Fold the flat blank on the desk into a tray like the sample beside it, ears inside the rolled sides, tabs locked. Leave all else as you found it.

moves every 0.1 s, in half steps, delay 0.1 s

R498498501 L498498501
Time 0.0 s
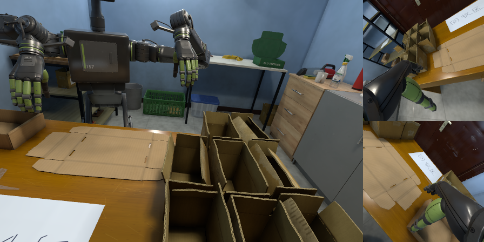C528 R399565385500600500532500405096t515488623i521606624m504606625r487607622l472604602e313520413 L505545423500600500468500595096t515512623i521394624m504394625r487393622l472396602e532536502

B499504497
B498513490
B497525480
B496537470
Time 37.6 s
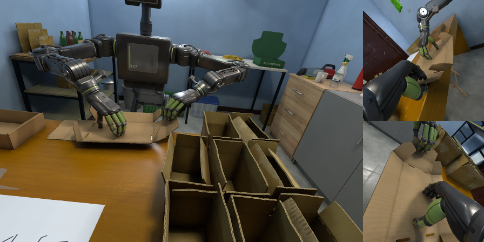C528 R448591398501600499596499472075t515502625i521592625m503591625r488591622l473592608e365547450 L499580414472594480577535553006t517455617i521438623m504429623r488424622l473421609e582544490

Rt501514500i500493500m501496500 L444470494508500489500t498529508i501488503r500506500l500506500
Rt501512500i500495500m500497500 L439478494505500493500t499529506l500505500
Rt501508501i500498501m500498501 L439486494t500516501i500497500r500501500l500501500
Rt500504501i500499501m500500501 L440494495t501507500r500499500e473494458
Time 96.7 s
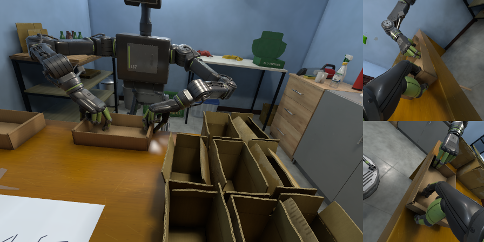C528 R433591399492600500600508497058t515510624i523583625m506584625r490540566l478539559e361537452 L484589399475594475597525498004t515460623i522442624m504441625r490457557l478458551e562562468

hold
hold
Rm500498501 L501494502
Lt504467481m501517491
L501494502502500499500t503472485i499511496m501515492
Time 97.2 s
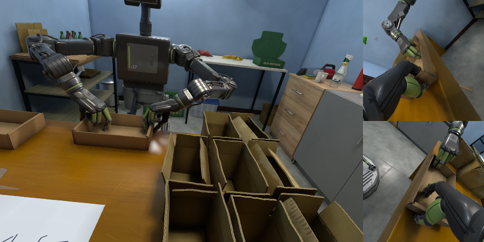C528 R433590399492600500600508497059t515510624i524584625m507584625r490540566l478539559e361537452 L484589399475594475597525498004t515460623i523442624m505441625r490457557l478458551e563562468

L500498500508500489500t502476489i499509497m500513494
L497502499513500481500t501479491i499508498m499511495
Rm499498500 L495502498516502477500t501481492i499507498
L495508498518504478500t501482492m499510495
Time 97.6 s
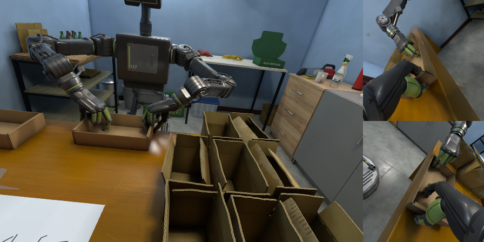C528 R433590400492600500600508497059t515510624i523586625m506583625r490540566l478539559e361537452 L484589399488598483599512499004t516460623i523441625m506441625r490457556l478458550e559559463

Ri500504500 L496516497525502479500t501483492i499506497m499509495
L496526497529500482500i499505498m500508497
Ri501502500 L499536498523500487500m500507497
L502540499516500492500t502484494i499506498m500507497
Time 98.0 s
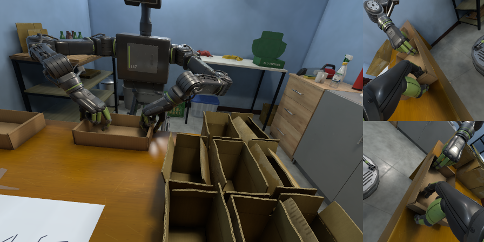C528 R432591400492600500600508497060t515510624i523587625m506583625r490540566l478539559e361537452 L483590399497600495600503499005t515462623i523442624m506443624r490457554l478458550e552555457

Ri502501501
Ri502500501m501500500 L504542500
Li500505498
Ri502499501 L504540500
Rm500501500 L504536500t501490497i500503499m500503499r500500502
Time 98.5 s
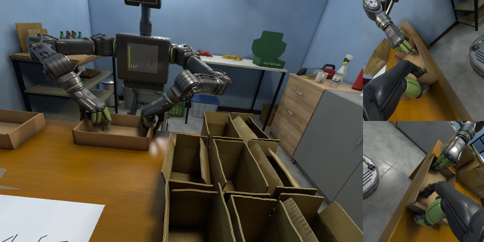C528 R432590400492600499600508496059t515510624i523586626m506583625r490540566l478539559e361537452 L483590399498600496600502499005t515463624i523443624m506443624r490457553l478458550e551555456

Ri502498500 L504522500t500498500i499500500m500501500r500500501
L504512500t500502500i499498500m500498500
Ri502498500 L504504500t500503500i500496500m500496500
R495510504i502497500 L504490500t500508500i500492500m500492500r500501502l500501501e497488495
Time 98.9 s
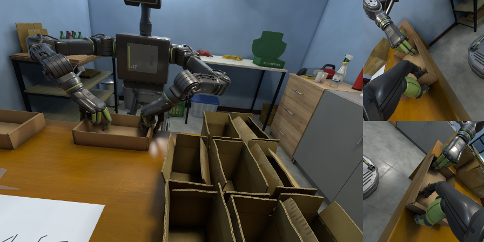C528 R433591399493600500600507496059t515510624i524585625m506583625r490540566l478539559e361537452 L483589399499600498600501499010t515465624i522441624m506441624r490457554l478458550e551554456

R494488505 L504468498t500518500i501483501m500483501r500502506l501503503e500478496
R494458505 L500446500r500503506l501501503
R497422504i499498500e503458501 L498428505r500501506l501501506
R498406505498502501500i498500500e504452500 L498418505500498500500m500497500
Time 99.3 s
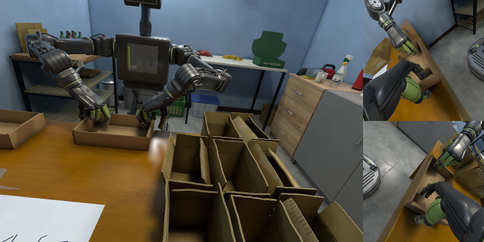C528 R432582399490600500599510497058t515510624i525583625m506583625r490540566l478539559e361532452 L484579399499600500600501499043t515482624i523425625m506425625r490460561l478460555e551549454

R498404505498506496500e498458505 L500416504500494500500r500500502l500500503
R495406507499510494500e490464511 L503418505500488500500i500499500m500499500r500500502l500500502
R487408511500512491500e484466517 L504418509500484500500
R474416519499514489500e468472526 L512422516500484500500r500500502
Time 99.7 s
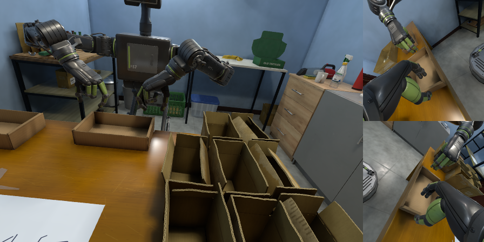C528 R430562401494600500599506490058t515510624i524583625m506583625r490540566l478539559e358524455 L484562400499600500600501507045t515483624i523423625m507423625r490459564l478460558e551540454

R456434537499514489500e447484541 L524436531499484498500r500500502
R451456541500512491500e447494541 L527454538501486497500l501501501
R470480525e468500526 L517478525
hold
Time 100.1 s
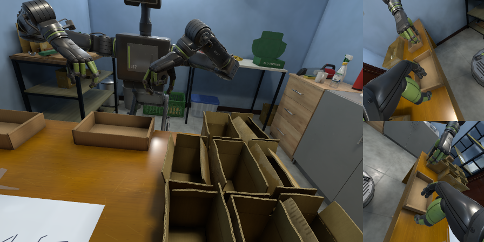C528 R422552407500600500598500482058t515510624i524583625m506583625r490540566l478539559e349521463 L489552406501600500599499516045t515483624i523423625m507423625r490460565l479461560e557536458

R502502499500500500500
R502500499
R501498502
hold
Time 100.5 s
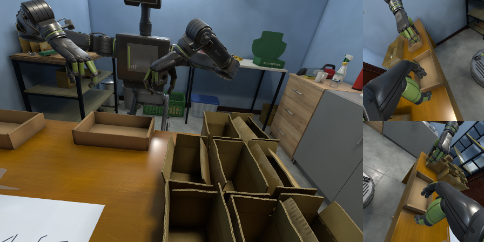C528 R422553407500600500598500482058t515510624i524583625m506583625r490540566l478539559e349521463 L489552405500600500599499516045t515483624i523423625m507423625r491460566l479461560e557536457

hold
hold
L501500502
hold
hold
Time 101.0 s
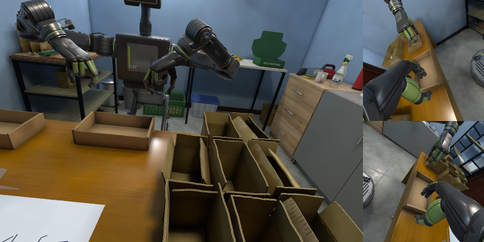C528 R422553407500600500598500482058t515510624i524583625m506583625r490540566l478539559e349521463 L489552405500600500599499516045t515483624i523423625m507423625r491460566l479461560e557536458

L499498503
hold
hold
hold
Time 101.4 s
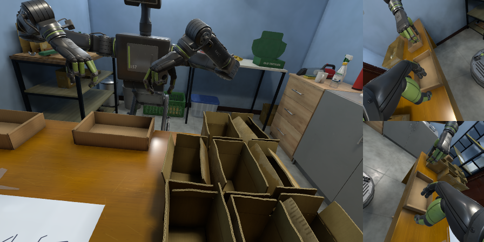C528 R422553407500600500598500482058t515510624i524583625m506583625r490540566l478539559e349521463 L489552406500600500599499516045t515483624i523423625m507423625r491460566l479461560e557536458

hold
hold
hold
hold
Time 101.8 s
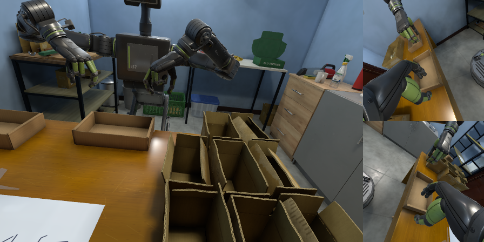C528 R422553407500600500598500482058t515510624i524583625m506583625r490540566l478539559e349521463 L489552406500600500599499516045t515483624i523423625m507423625r491460566l479461560e557536458

done
